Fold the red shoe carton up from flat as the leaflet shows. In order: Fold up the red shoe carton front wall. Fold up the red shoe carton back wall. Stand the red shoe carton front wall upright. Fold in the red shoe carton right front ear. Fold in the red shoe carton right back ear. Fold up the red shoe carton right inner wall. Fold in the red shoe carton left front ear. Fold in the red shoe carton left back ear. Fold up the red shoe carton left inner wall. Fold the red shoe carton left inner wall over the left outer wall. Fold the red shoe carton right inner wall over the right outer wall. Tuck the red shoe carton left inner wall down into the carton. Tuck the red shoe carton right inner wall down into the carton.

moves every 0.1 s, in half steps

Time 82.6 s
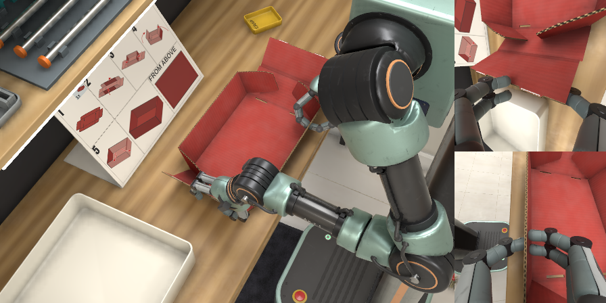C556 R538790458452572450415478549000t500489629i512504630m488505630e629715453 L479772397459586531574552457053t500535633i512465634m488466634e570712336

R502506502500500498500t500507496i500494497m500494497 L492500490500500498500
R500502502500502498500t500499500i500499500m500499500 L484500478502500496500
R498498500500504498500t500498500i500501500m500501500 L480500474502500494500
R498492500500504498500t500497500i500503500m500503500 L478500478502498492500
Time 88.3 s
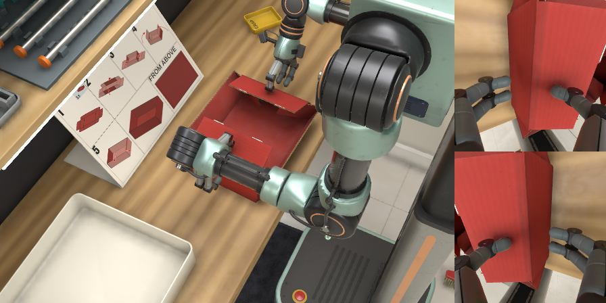C556 R521782487477589462547545576052t500464630i512534634m488534634e604723471 L484781427523589538547455576056t500538632i512465634m488466634e539724366

R510526512506500496500t500501501 L496528484492500504500t500497501
R506530506508500496500 L498532490492500504500t500496501
R504526502t500502502 L500530494t500495502
Rt500504503 L500526494492500502500t500493502
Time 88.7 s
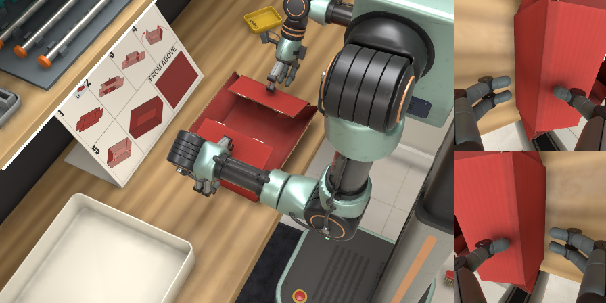C556 R522784488476590464547543577055t500462629i512534634m488534634e604723472 L483783425522590538548456576058t500541631i512465634m488466634e538723365

R506520502504498494500 Lt500491503
Rt500506504 Lt500490503
R504520502504500494500t500507504 Lt500489503
Rt500508504 Lt500488503
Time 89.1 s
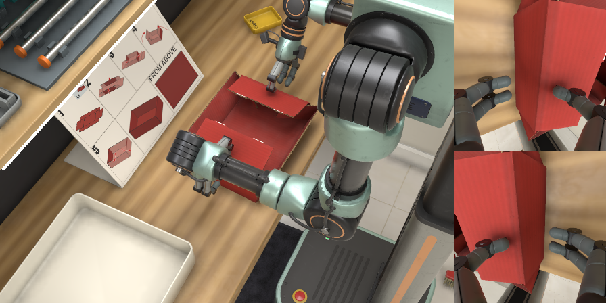C556 R522784488477590464547543577054t500463629i512534634m488534634e604723472 L483783425522590538548456576058t500540632i512465634m488466634e538724365

R506520502 L500522494492500502500t500487503
R506508502502500496500t500508503 L500512494494500500500t500487502
R506498504498500498500t500508503 L500502494496500498500t500486501
R506496506t500507502 L498502490498500500500t500487500
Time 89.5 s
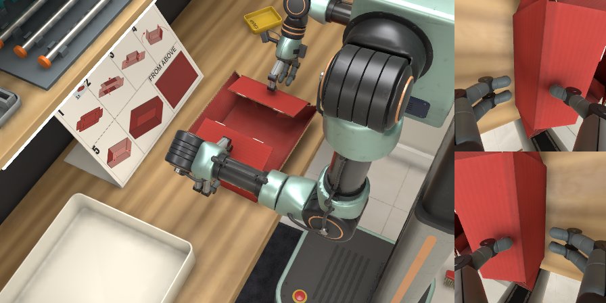C556 R522783488477590462547545576050t500467632i512534634m488534634e605723473 L483782425524589538547455576052t500534634i512465634m488466634e538724365

R506500508 L496504488
R506512504504500498500t500501501 L498512490496500504500t500496500
R504520502506500498500t500499501 L502522496494500504500t500501501
R504528500506500496500t500497501 L504528498494500504500t500504501
